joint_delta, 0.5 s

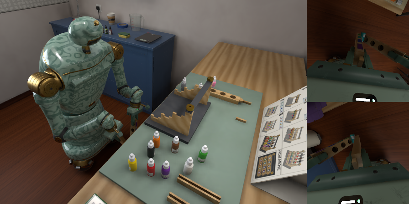R joints 28 7 -28 127 71 -136 87, 457 -72 510, 10 30 -95, 4 -95 -30, 21. L joints 28 7 -27 127 71 -138 88, 457 75 511, 9 -29 -95, -3 -96 29, 21. Torso joints 22. Base. Camera 981 -562 1347, -40 67 -63, 85 52 2

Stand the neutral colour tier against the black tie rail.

R512523486483513525509479 L510526486485507533503479 T518 B500500500
